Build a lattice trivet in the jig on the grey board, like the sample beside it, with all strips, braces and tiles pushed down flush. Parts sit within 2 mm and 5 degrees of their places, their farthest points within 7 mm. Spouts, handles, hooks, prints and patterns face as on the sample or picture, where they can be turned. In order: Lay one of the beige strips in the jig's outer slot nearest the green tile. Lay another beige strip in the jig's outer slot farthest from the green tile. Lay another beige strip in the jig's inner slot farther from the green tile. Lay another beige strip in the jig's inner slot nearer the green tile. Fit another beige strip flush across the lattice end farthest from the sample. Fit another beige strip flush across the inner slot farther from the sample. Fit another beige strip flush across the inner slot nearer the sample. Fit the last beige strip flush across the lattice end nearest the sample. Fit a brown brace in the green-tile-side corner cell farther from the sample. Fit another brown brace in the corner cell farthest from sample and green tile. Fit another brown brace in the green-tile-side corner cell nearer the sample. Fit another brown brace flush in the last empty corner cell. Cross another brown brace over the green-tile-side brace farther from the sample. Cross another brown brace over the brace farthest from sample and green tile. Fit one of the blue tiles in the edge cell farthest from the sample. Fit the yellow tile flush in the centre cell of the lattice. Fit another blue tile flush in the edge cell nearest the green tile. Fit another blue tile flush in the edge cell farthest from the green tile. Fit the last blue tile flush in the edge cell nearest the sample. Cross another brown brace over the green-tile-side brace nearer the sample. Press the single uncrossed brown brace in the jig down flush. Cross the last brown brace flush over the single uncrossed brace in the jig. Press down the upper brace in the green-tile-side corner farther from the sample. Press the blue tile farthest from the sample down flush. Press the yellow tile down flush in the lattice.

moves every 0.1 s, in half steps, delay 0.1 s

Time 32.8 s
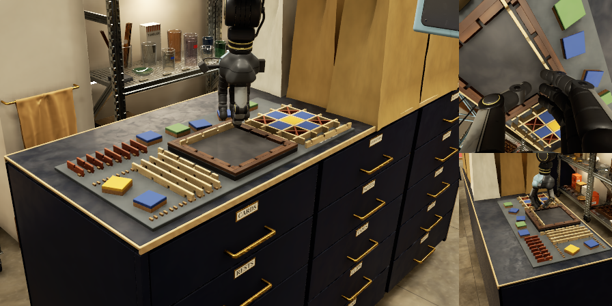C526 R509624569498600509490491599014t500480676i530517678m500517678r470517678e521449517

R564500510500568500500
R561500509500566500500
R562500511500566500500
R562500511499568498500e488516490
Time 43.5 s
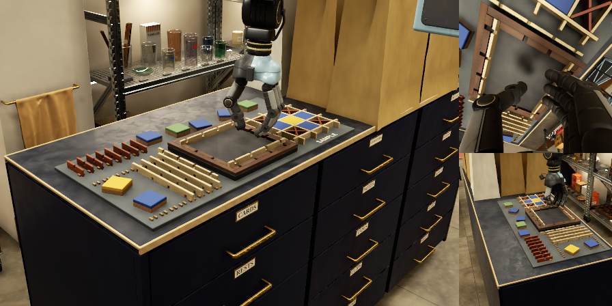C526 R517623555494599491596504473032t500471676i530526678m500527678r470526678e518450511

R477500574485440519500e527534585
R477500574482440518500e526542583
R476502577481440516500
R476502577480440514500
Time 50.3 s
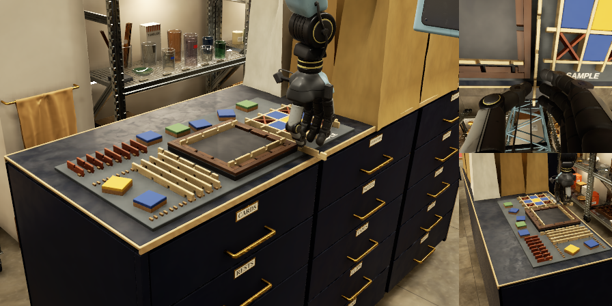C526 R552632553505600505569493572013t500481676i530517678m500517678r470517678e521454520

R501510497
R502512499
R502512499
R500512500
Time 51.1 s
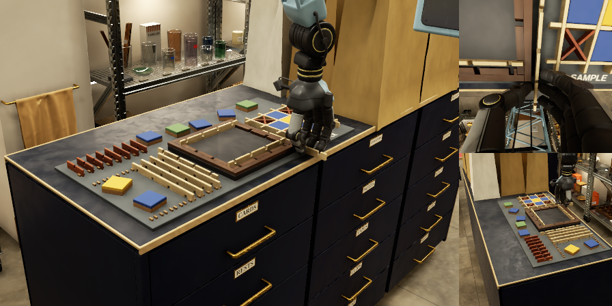C526 R552636552505600505569493572013t500481676i530517678m500517678r470517678e518460519

hold
Ri500499500
R504504503t500503501i500496500m500496500r500497500
R505504504t500504501i500495500m500495500r500496500
Ri500494500r500496500
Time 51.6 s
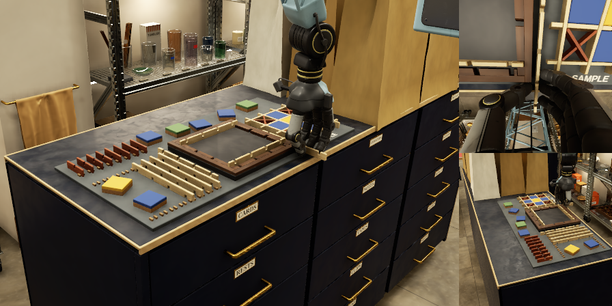C526 R552636552504600505569494572011t500482676i530515678m500516678r470516678e519460520

R504502503t500506500i500494500m500495500r500495500
R504488503t500507499i500494500m500495500r500495500
R501470502501498497500t500507499m500495500r500495500
R489452501502490499500t500505498i500497498m500498499r500498499
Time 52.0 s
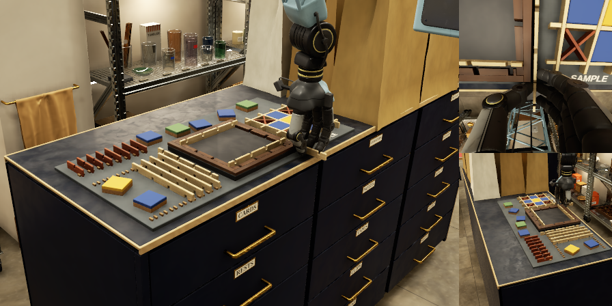C526 R553635553505600505569493572003t500485677i530510679m500511679r470511678e520457520

R477446503500478500500t500513494i500493496m500494497r500494497
R465458502499460498500t500520489i500489494m500491495r500490495
R457474504501442497500t500522489i500488495m500489495r500489495
R450488503501434497500i500488495m500489495r500488495e484496454
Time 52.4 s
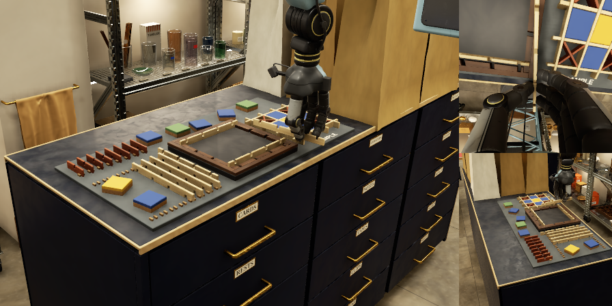C526 R547626553504600506553493585000t500487676i530509678m500510678r470511678e521448515

R446494500501432497500
R446498505501432497500
R449500506501432497500
R448500504502432499500
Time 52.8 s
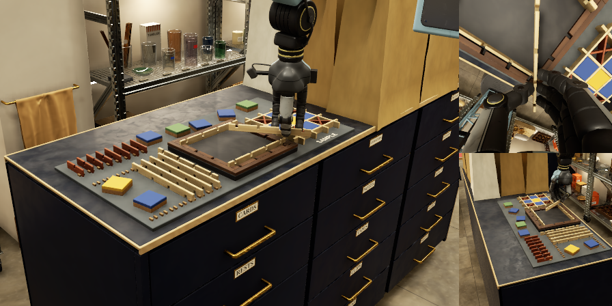C526 R538624554503600508513492599000t500487676i530509678m500510678r470511678e518448508

R450500503502432499500
R448500504502432499500
R449500506504434498500
R454504503503440501500
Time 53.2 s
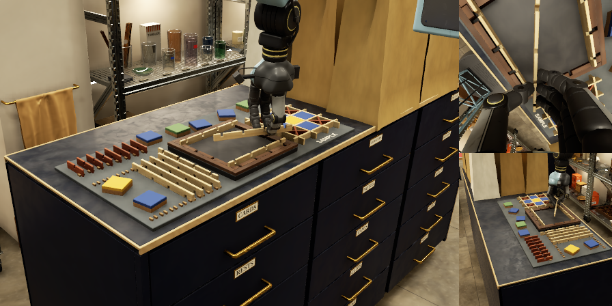C526 R528625555500600509465491593000t500487676i530509678m500510678r470511678e514451500

R463510503503448501500e485524474
R475518504502462499500e486532485
R483522502500474500500e488530490
R494518501500488500500e493518495
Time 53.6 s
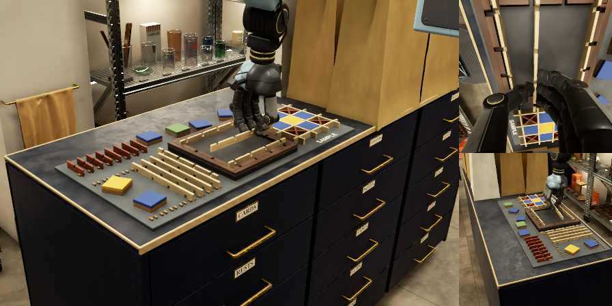C526 R519627556497599510432491572000t500487676i530509678m500510678r470511678e511457494

R496506502501496502500
hold
hold
hold
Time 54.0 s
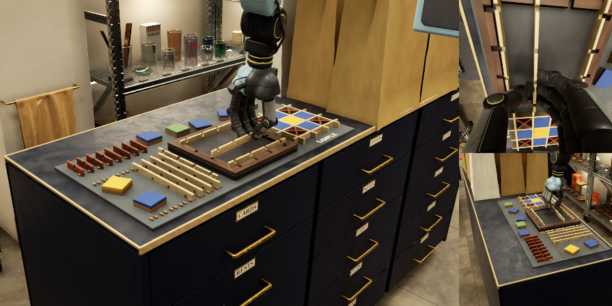C526 R519629556496599510429490570000t500487676i530509678m500510678r470511678e510459494

R502500499499500498500
R502502499498500496500
R500504500
R500508500
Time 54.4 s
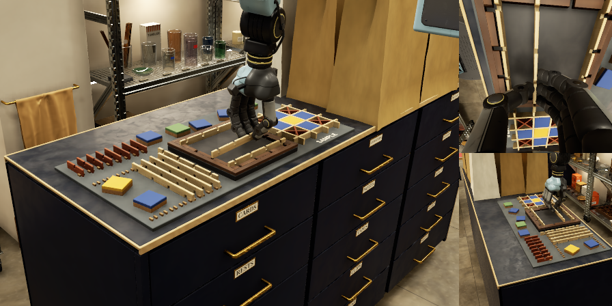C526 R519629556497600509429492570000t500487676i530509678m500510678r470511678e510459495

R499508498
R498506496
R498504496498500501500
R499506498496500502500
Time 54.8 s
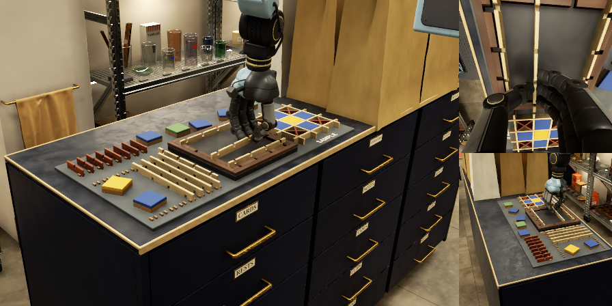C526 R518631555497600509429492570000t500487676i530509678m500510678r470511678e510460495

R500508500496500505500
R500508500496500505500
R500506500
R500504500
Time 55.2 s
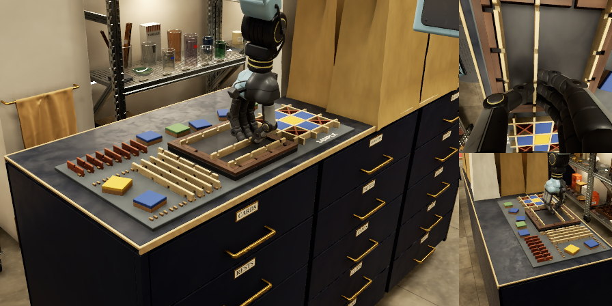C526 R518632555495600506429492570000t500487676i530509678m500510678r470511678e510461498

R500502500
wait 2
Rt500510496i500494498m500494498r500493498
Rt500501500i500499500m500499500r500499500
Rt500499500i500501500m500501500r500501500
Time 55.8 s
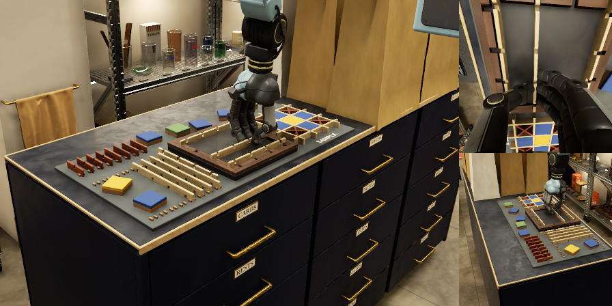C526 R518632555495600506429492570000t500487676i530509678m500510678r470511678e510461498

hold
Rt500500499i500501499m500501499r500501499
Rt500499499m500501499r500501499
Rt500495500i500505500m500505500r500505500
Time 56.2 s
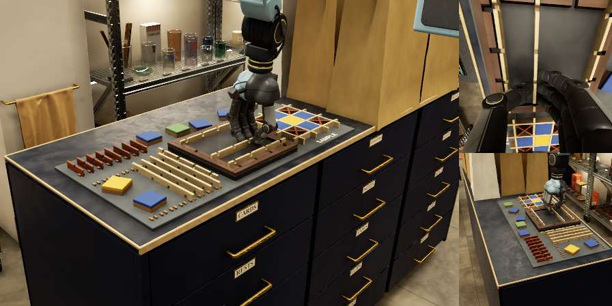C526 R518632555495600506429492570005t500484676i530511678m500512678r470513678e510461498

Rt500494499i500507500m500505500
Rt500496500i500506500
Rt500499500i500503500
hold
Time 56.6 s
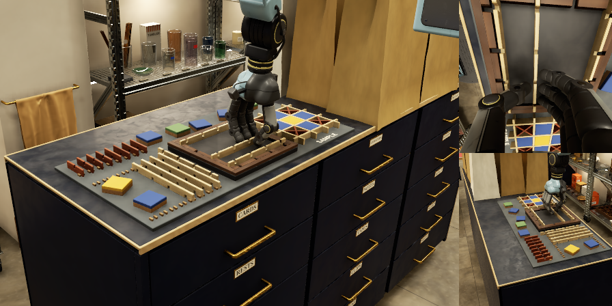C526 R518632555495600506429492570014t500480675i530517678m500517678r470517678e510461498

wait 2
R500498500
R500486500
R500466500500502500500
R489458496499508498500
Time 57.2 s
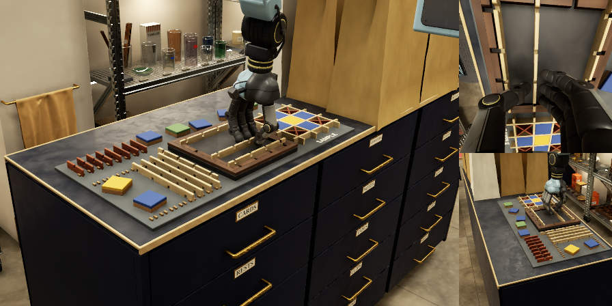C526 R518631555495600506429492570014t500480676i530518678m500517678r470517678e511460498

R474466493500520496500e501476470
R460478491499526494500e488500446
R453486488498530492500e483518435
R452492489498534492500
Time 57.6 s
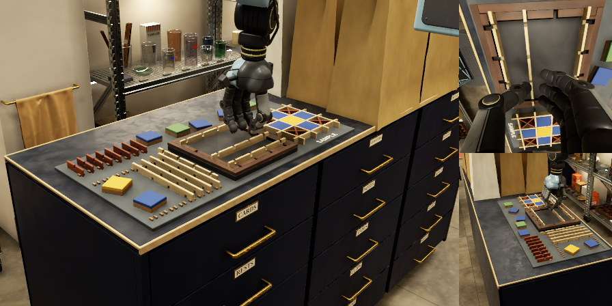C526 R513624554499600506439494579014t500480676i530518678m500517678r470517678e510456489

R452496489497536490500
R452500489497536490500
R448502486495540491500
R441500485495544491500e485554456
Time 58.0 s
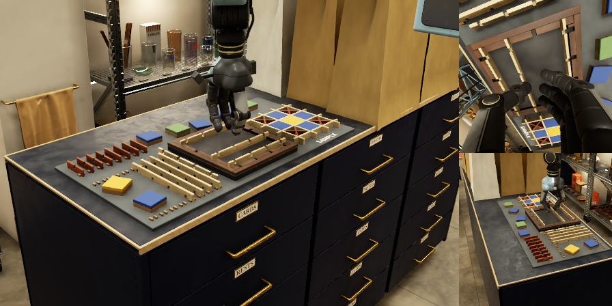C526 R504623552506600504458499591014t500480676i530518678m500517678r470518678e507462479

R437500487494548492500e486556464
R432502485493552490500
R427502483491558491500
R420500484489562492500
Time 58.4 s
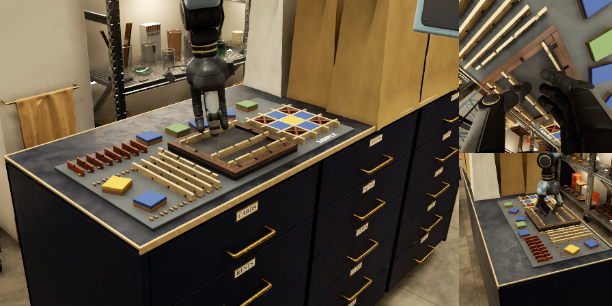C526 R489624548514599495495506600014t500480676i530518678m500517678r470518678e504476472

R418500484487564493500e496542527
R418500484486564494500e497542538
R418500481485564497500e498536541
R427502483486562498500e500528545
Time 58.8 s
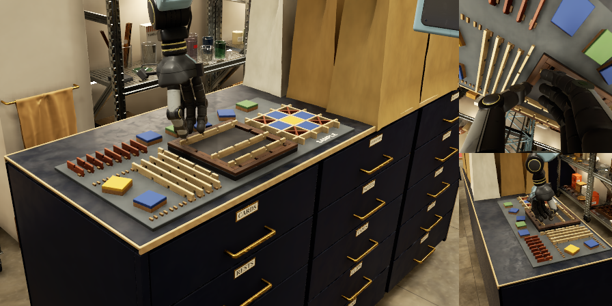C526 R473624545514597480539513591014t500480676i530518678m500517678r470518678e503485478

R435504486487554500500e501524542
R450512490489542501500
R465520493492530502500
R483520497495518503500
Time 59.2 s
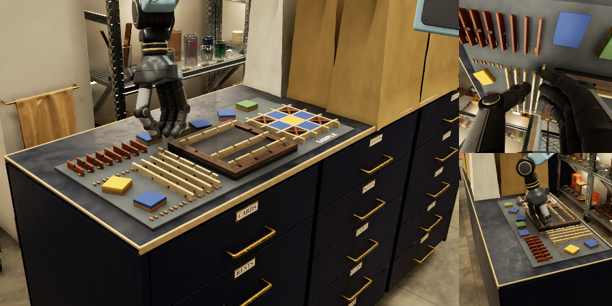C526 R461624542507595470566518573014t500480676i530518678m500517678r470518678e503488484

hold
hold
hold
R499510503
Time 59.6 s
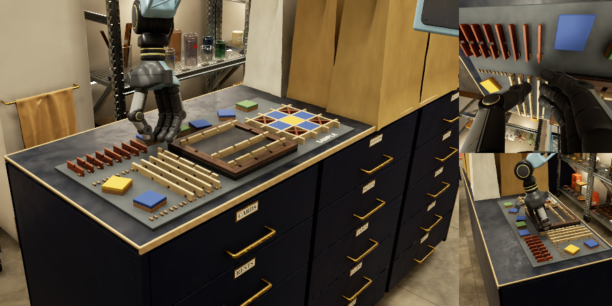C526 R459627542504594467572520567014t500480676i530518678m500517678r470518678e504490486

R500520504
R504526503500498500500
R507524496
R512514489
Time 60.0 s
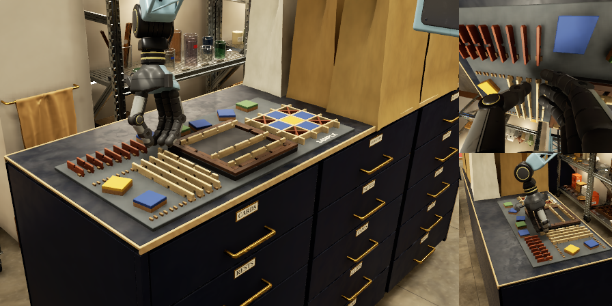C526 R459631542504594467571520568014t500480676i530518678m500517678r470518678e504493488

R519504484
R521498480e494488474
R523500479
R521500480
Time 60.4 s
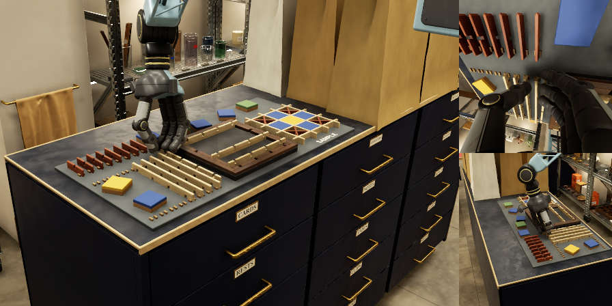C526 R462632539504594467571520567014t500480676i530518678m500517678r470518678e503492485

R520500483
R521500480
R523500479
R522500477
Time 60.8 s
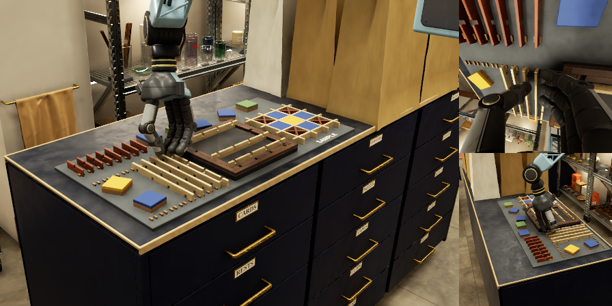C526 R466632535504595468571520568014t500480676i530517678m500517678r470518678e503489481

R521500480
R522500482e499492480
R522500482
R521500480
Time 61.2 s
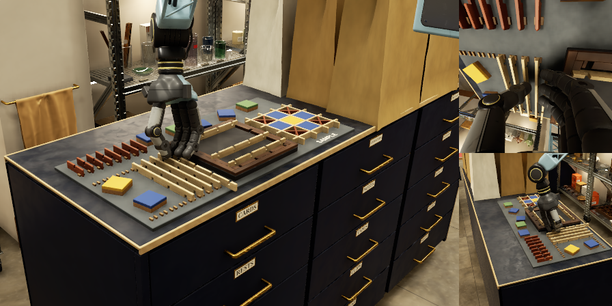C526 R471632530504595468571520568014t500480676i530517678m500517678r470518678e503486477

R521500480
R521500480
R521500480
R523500479
